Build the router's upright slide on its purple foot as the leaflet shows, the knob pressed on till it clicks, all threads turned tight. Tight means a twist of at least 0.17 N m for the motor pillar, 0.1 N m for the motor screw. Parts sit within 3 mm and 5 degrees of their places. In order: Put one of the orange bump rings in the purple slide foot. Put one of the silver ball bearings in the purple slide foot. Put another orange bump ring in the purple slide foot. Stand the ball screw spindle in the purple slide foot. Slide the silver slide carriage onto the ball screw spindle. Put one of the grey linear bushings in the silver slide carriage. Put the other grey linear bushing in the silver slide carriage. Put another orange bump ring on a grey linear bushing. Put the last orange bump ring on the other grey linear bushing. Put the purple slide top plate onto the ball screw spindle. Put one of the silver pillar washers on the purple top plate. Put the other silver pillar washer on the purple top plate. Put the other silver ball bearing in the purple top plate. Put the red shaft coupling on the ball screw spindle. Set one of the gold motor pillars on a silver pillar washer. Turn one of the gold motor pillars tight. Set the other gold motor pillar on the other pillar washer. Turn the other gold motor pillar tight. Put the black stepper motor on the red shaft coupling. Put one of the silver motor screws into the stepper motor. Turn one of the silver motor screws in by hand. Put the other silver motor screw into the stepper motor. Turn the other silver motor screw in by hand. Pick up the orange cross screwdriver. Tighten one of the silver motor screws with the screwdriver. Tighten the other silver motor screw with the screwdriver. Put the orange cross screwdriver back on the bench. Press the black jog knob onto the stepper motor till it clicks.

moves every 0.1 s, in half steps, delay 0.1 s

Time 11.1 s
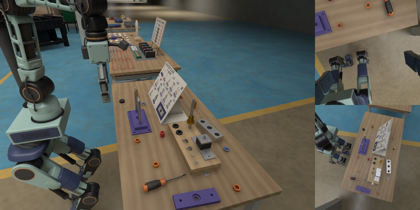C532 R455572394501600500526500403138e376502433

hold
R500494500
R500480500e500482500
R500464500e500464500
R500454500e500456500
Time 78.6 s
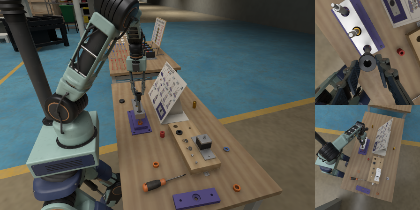C532 R477608465500600499600500498035e475505385

R500546500501500498500e518514512
R500562500
R500568500
R502554501
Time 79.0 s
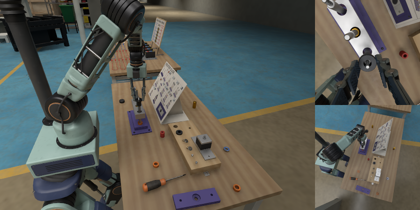C532 R477619465500600499600499498036e479508389

R502540501
R500534500
R502538501
R502536501
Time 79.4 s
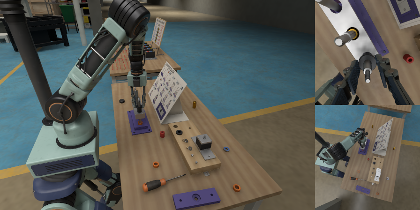C532 R477629465501600500600499498035e482511393

R502530501e517518511
R502518501e511512504
hold
hold
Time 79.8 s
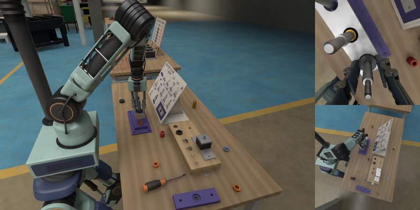C532 R477636465501600499600499498036e485514396

R502502501500500500513
hold
hold
hold
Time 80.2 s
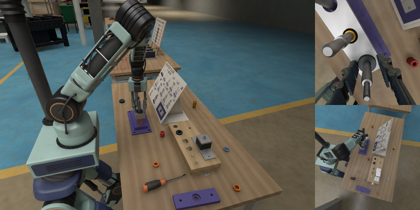C532 R478636466500600500600500498048e485514396

R498498499
hold
hold
hold
R499488497
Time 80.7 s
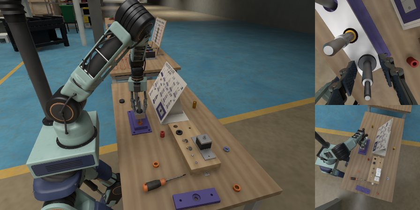C532 R478636465500600500600499498049e485514396

R499476493
R501474473
R499480452
R501484428
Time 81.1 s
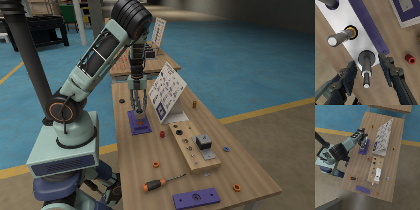C532 R477632464501600500600499498049e483511392

R506488414e469474423
R525498422e482488429
R548508438e500504443
R574518457e522522460
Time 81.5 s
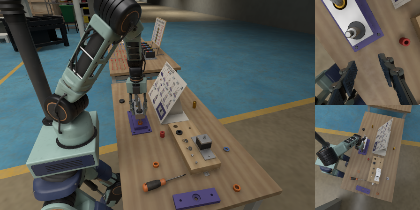C532 R480629446501600500600499498049e477506377

R593526472500500500503e539534471
R604532487e549544486
R607534497e552550497
R605534504e553554504
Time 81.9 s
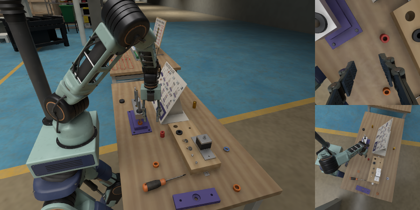C532 R498635439500600501600500498052e484513370

R606536506
R605538508
R601538508
R581534506
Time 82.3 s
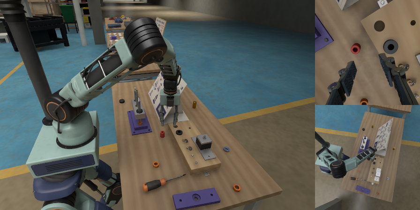C532 R521642440499600500600501498052e495525371

R557528504e526540507
R530516503
R510506503
hold
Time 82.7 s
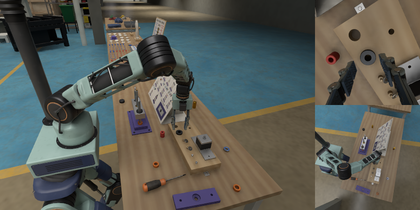C532 R534648440500600500600500498052e501534373

hold
R502516501500500500500
R501530503
R499534502
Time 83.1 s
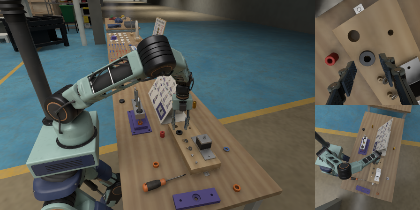C532 R534650440500600500600500498052e502534373

R498528499
R500516500
R500506500
hold
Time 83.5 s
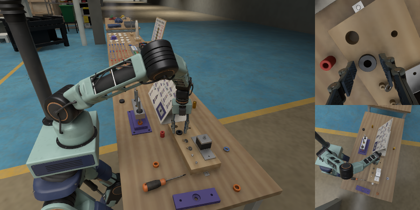C532 R534655441500600500600500498052e503537375

R500500500500500500473
hold
hold
hold
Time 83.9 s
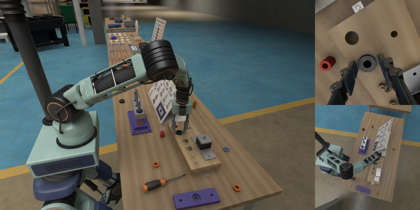C532 R534656441500600500600500498040e503537375

hold
hold
hold
hold
R500478500
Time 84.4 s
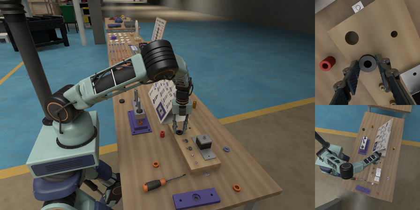C532 R534656441500600500600500498037e503537375

R500456500
R498440499
R497434501e480470487
R491418509e476464489
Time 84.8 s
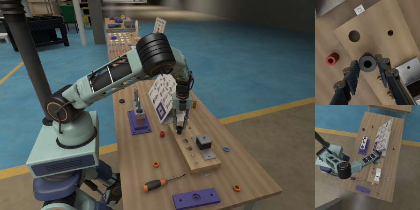C532 R534648441501600500600499498037e501533373

R480408519e471456498
R466408529e467454509
R453414540e466456516
R440426551e469460526
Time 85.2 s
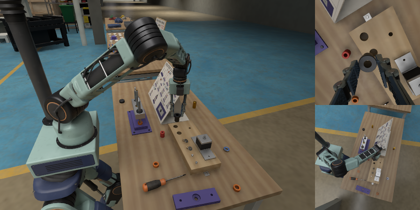C532 R528627445501600500600499498037e494523372

R430434560e473464533
R425444566e476470539
R422456566e478476543
R418464569e481480547
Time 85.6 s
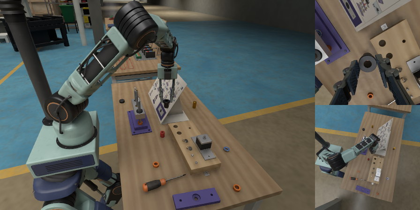C532 R513613459501600500600499498037e488515379

R417468571e484484550
R419470572e484488553
R417474571e484490558
R418476569e484494558
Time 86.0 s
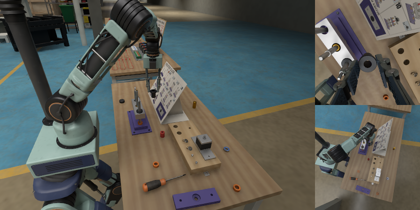C532 R495606474500600500600500498037e484511390

R417476571e482498561
R416476572e481500563
R421480568e481502563
R436488554e485506551
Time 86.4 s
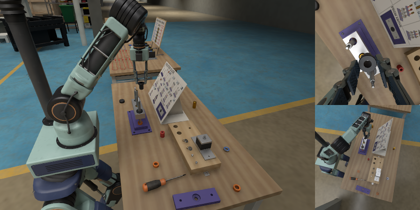C532 R477601490500600500600500498037e480511403

R453496540
R477498521
hold
hold
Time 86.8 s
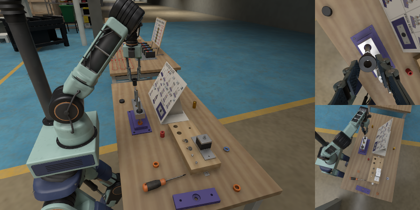C532 R469600497500600500600500499037e477512412

hold
R498508499
R498520499497500501500
R500536500
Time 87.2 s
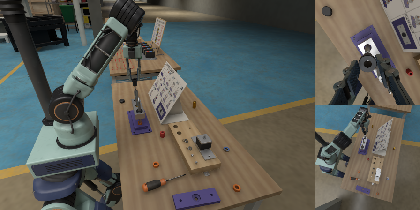C532 R469602497500600500600500498037e477512412

R500546500
R500542500
R500534500
R500550500
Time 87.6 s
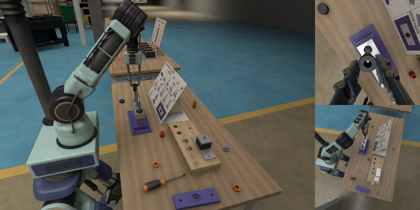C532 R469610497500600499600500499037e479514415

R500570500e520526518
R500572500e522528519
R500560500e515524515
R500550500e509518512
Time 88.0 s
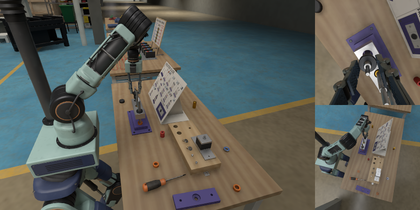C532 R469624497500600499600500498037e482519419

R500542500e508516511
R500540500e508516511
R500536500e508516511
R500522500
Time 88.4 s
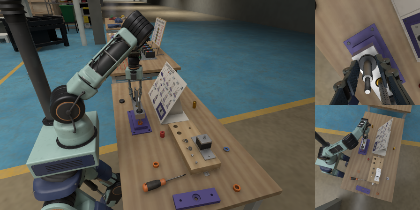C532 R469634497500600499600500498037e484523421

hold
hold
R500502500500500500511
hold
